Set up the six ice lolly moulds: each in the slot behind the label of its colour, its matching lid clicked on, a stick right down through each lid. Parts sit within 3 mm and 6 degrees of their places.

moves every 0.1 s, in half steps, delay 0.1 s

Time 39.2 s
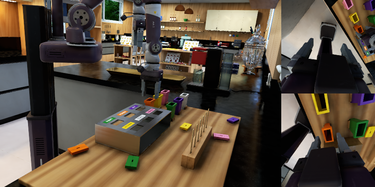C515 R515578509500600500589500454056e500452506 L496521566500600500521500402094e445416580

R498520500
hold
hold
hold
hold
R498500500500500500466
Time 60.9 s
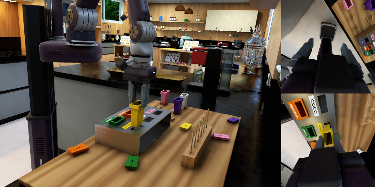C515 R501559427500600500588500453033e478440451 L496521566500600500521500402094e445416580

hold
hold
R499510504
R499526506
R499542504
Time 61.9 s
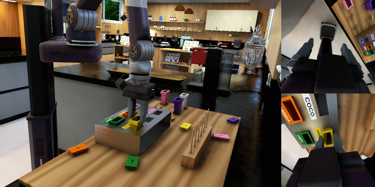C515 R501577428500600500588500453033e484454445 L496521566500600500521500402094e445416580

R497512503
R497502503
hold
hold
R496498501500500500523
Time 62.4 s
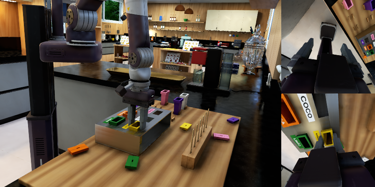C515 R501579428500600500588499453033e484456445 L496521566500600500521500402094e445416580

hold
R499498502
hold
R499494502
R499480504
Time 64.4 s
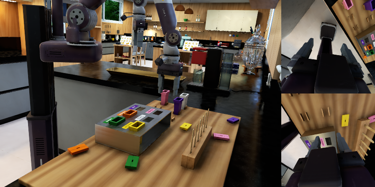C515 R535563488500600499588500453056e501446492 L496521566500600500521501402094e445416580

R553506595
R553510595
R550516591
R543522580
R529530553
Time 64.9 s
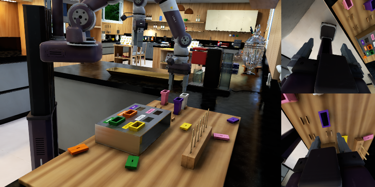C515 R549566512500600499588500453056e507455507 L496521566500600500521500402094e445416580

R511532522
R501520506
R498506500
hold
hold
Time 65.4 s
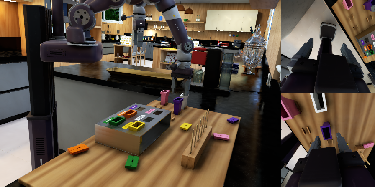C515 R552571517500600500588500453056e508460508 L496521566500600500521500402094e445416580

hold
R497506505
R496516509500498500500
R496526509
R495532505
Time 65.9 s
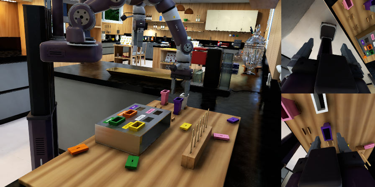C515 R551575519500600500589500454056e509463509 L496521566500600500521500402094e445416580

R496530501
R498520500
R498510500
hold
hold
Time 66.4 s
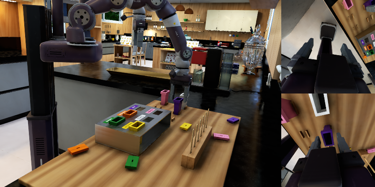C515 R551580519500600500589500454056e510467510 L496521566500600500521500402094e445416580

hold
R498498500500500500466
hold
hold
hold
R498486500
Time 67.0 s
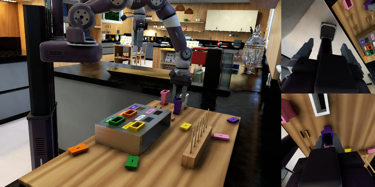C515 R551580519500600500589500454033e511467510 L496521566500600500521500402094e445416580

R498468500
R490446494
R475426481
R455422465
R437432449
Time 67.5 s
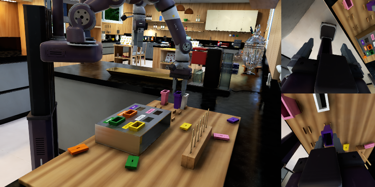C515 R548567516501600500589499454033e505453507 L496521566500600500521500402094e445416580

R424448438
R418460431
R416468429e464446459 Le502502500
R416474429
R414480430
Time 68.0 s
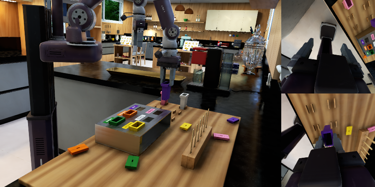C515 R528556498501600501589499454033e493436495 L496521566500600500521500402094e445416580

R412484430
R414492432
R417502433
R435514449
R463528474
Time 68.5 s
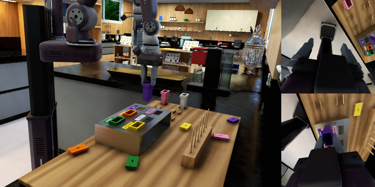C515 R506555479501600501589500454033e485431483 L495521566500600500521500402094e445417580

R486528491
R496514499
hold
hold
hold
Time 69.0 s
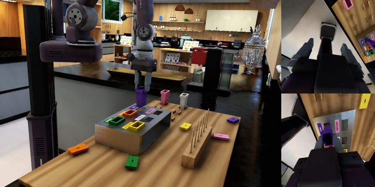C515 R505559477500600500589500454033e487434481 L496521566500600500521500402094e445417580

hold
hold
hold
R497512505
R496528507500502500500
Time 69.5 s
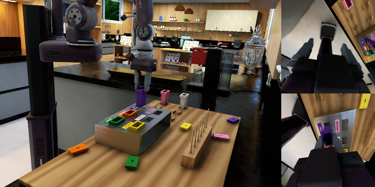C515 R505560477500600500589500454033e488435481 L496521566500600500521500402094e445417580

R497544505
R499554502e544548488 Le500502500
R498558500e552554486 Le500504500
R498556500
R496546501
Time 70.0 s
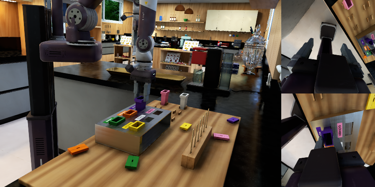C515 R505573478499600500588501453033e500448479 L496521566500600500521500402094e445417580

R496530501
R497514503500500498500
hold
hold
hold
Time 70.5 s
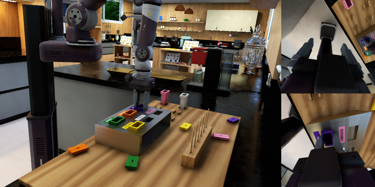C515 R505579478501600500588499453033e502452478 L495521566500600500521500402094e445417580

R496500501500500500523
hold
hold
hold
R498494500
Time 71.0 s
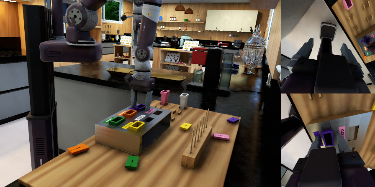C515 R504579478500600500588499453056e502452478 L496521566500600500521500402094e445417580

R499478502
R502460510
R515452538
R530454567
R539462589e489470578
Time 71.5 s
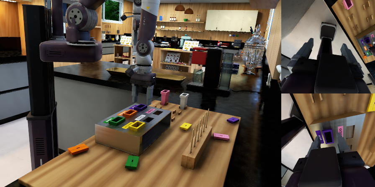C515 R507571483501600500588499453056e499444487 L496521565500600501521501402094e445417580

R543474597e488486581 Le502498500
R548480600
R546484600
R544490601
R546492602
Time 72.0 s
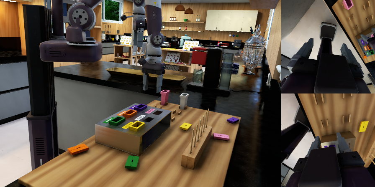C515 R520565512500600499588499453056e497442507 L496521566500600500521501402094e445417580

R549494604
R546496602
R546500602
R546504602
R545512598
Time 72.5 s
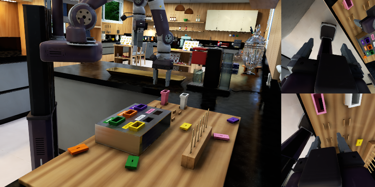C515 R532564537500600499588500453056e498449523 L496521566500600500521500402094e445416580

R541520587
R525528556
R510532526
R501522506
hold
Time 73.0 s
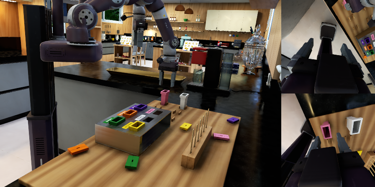C515 R539571553500600500588500453056e501460531 L496521566500600500521500402094e445416580

hold
hold
hold
R497516505
R494530508
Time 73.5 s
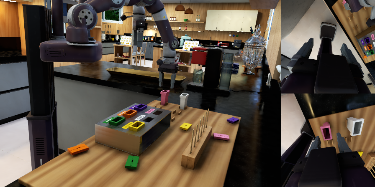C515 R539572553500600500588500453056e501461531 L496521566500600500521500402094e445416580

R493536504
R496532501
R496520499
hold
hold
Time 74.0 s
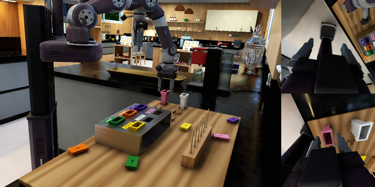C515 R538580554500600500588500453056e502466533 L496521566500600500521500402094e445416580

R498498500
R498498500500500500466
hold
hold
hold
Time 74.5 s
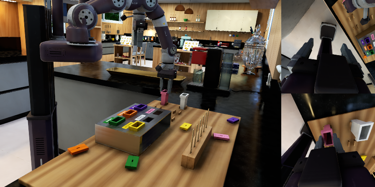C515 R538580554500600500588500453033e502466533 L496521566500600500521500402094e445416580

R498496499
R498480499
R497458497
R493438479
R490426455
R484434430
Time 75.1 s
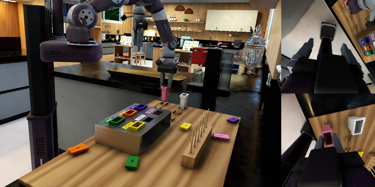C515 R537568549501600501588499453033e499455528 L496521566500600500521500402094e445416580

R481450408
R478462398
R478468394
R476474395
R476478395
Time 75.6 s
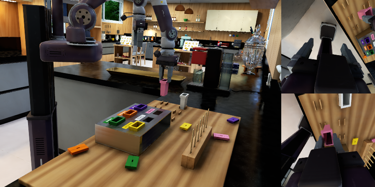C515 R532557523501600501588500453033e496441512 L496521566500600500521500402094e445416580

R475482393
R477484392
R477486392
R477488392
R475492393
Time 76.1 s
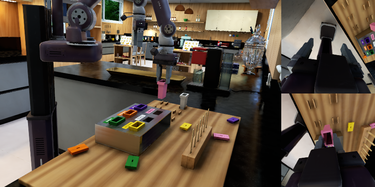C515 R527554494501600501589500453033e493436494 L496521566500600500521500402094e445416580

R475496393
R476502397
R480510406
R486524440498500500500
R492530475
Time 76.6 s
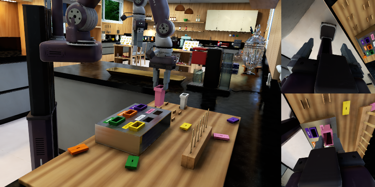C515 R522556469500600501588500453033e491437478 L496521566500600500521500402094e445417580

R497520495
R496506501
hold
hold
hold
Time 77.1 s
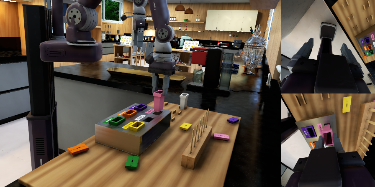C515 R522559468500600500589500454033e493439477 L496521566500600500521500402094e445416580

hold
hold
hold
hold
hold
hold
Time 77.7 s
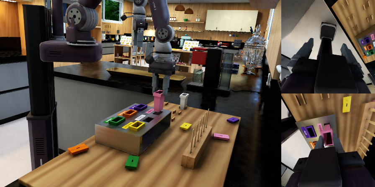C515 R522559468500600500589500453033e493439477 L496521566500600500521500402094e445417580

hold
R497498503
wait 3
R497510503
R497524503
R497540503
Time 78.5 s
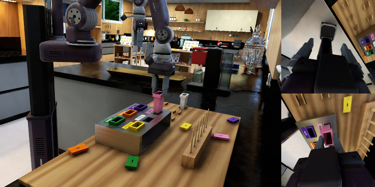C515 R522562469500600500589500453033e494441477 L496521566500600500521500402094e445417580

R496552501
R496556501
R498554500
R497542503
R497528503
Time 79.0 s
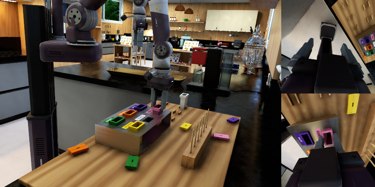C515 R522576469500600500589500453033e501453475 L496521566500600500521500402094e445416580

R496512501
R496502501
hold
hold
R499498502500500500523
hold
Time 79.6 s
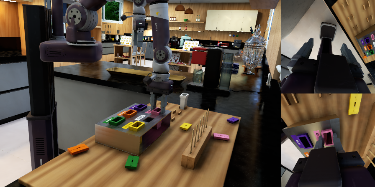C515 R522578469500600500589500453048e502454475 L496521566500600500521500402094e445416580

hold
hold
R499488502
R501470506
R512452526
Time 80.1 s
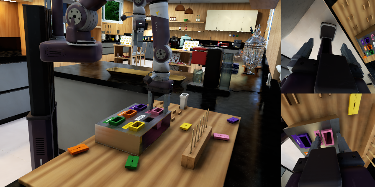C515 R523574470501600500588499453056e501452475 L496521566500600500521501402094e445417580

R527446553
R540450575
R547462590
R553472595
R555482596
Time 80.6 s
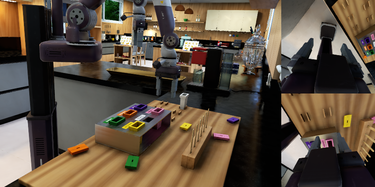C515 R533564489500600499588499453056e500446491 L496521566500600500521501402094e445417580

R556488598
R554492598
R554496598
R556498598
R556502598
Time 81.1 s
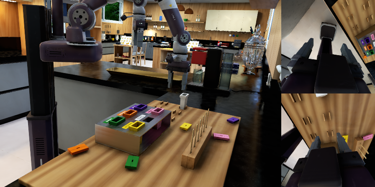C515 R549562515500600499588500453056e505452507 L496521566500600500521501402094e445416580

R556508598
R553514596
R550522593
R540530573
R521536538
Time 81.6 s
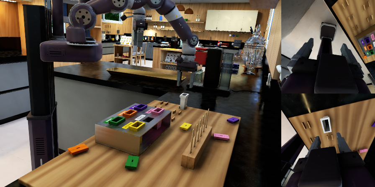C515 R562567539500600500588500453056e510468520 L496521566500600500521500402094e445416580

R505530513
hold
R498502500
hold
hold
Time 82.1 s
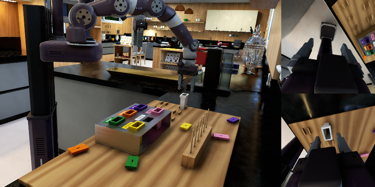C515 R563571541500600500589500453056e510473521 L495521566500600500521500402094e445416580

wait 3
R498498499
hold
R498498499
hold
hold
R494514501
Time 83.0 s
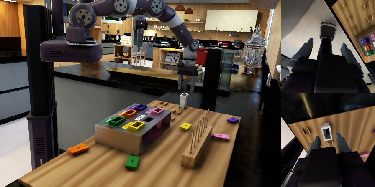C515 R563571541500600500589500453056e510473521 L496521566500600500521500402094e445416580

R490532502
R492538502
R496532501
R498520500
hold
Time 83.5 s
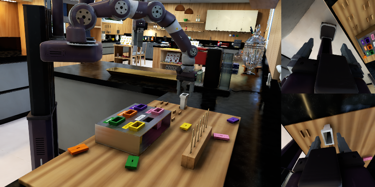C515 R562580541500600500589500454056e511479522 L496521566500600500521500402094e445416580

hold
hold
R498498499500500500466
hold
R498498500
hold
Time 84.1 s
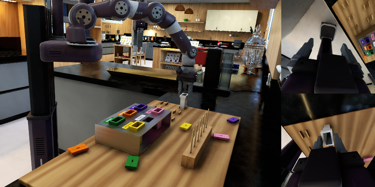C515 R562580541500600500589500453033e511479522 L496521566500600500521500402094e445416580

hold
hold
R498486500
R498466500
R489446486
R475430465
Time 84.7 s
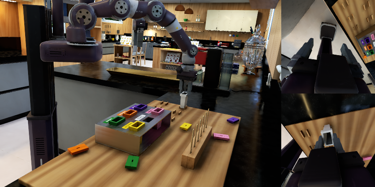C515 R562575541501600500589500454033e510473521 L496521566500600500521500402094e445416580

R464428441
R452442419
R445458406
R442468402
R442474402
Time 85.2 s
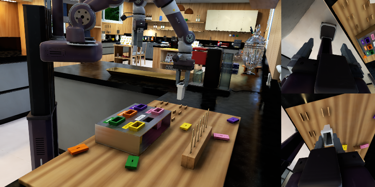C515 R552561521501600501589499453033e504451508 L495521566500600500521500402094e445416580

R442476402
R440478401
R440482401e478460441 Le502502500
R440484401
R442486401
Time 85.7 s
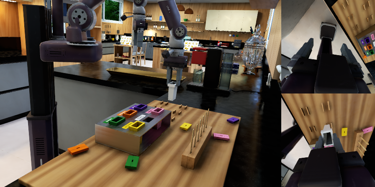C515 R537555495501600501589500453033e497439493 L496521566499600500521500402094e445417580

R442488401
R442490401
R440492401
R440496399
R442500402
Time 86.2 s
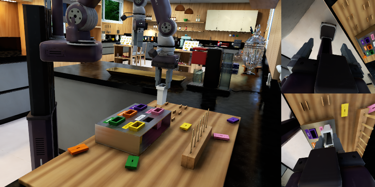C515 R522553467501600501589500454033e489435476 L496521566500600500521500402094e445417580

R443506406
R456516426
R474528459
R489526486
R496512499
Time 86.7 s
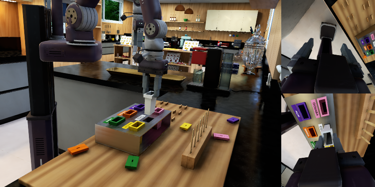C515 R512558449500600500588500453033e486438464 L496521565500600500521500402094e445417580

hold
R496498501
hold
hold
hold
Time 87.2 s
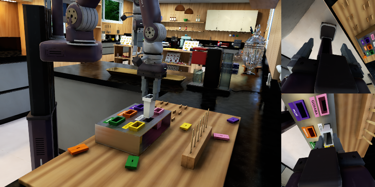C515 R512559448500600500589500453033e486439464 L496521566500600500521500402094e445417580

hold
hold
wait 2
R497498503
hold
hold
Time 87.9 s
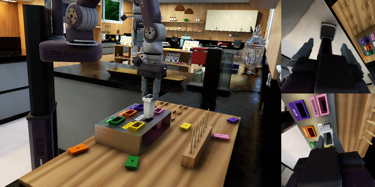C515 R512559449500600500589500453033e486439464 L496521566500600500521501402094e445417580

R499496502
hold
R497500503
R496510499
R497524497
R498540499
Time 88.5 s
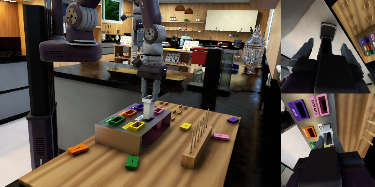C515 R512562448500600500589500453033e487441463 L496521566500600500521500402094e445417580

R496554501
R499558502500498498500
R499554502
R497542503
R497528503
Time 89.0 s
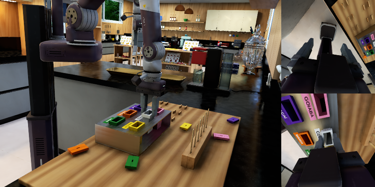C515 R512577448500600500589500454033e493453459 L496521566500600500521500402094e445417580

R497512503
hold
hold
R497498503500500500523
hold
hold
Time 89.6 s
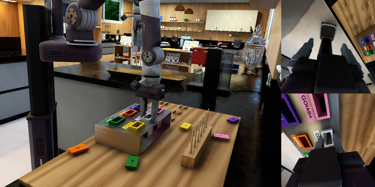C515 R512578448500600500589499454048e494454459 L496521566500600500521500402094e445417580

R498498500
R498494500
R500480502
R508466506500502500500
R532462521
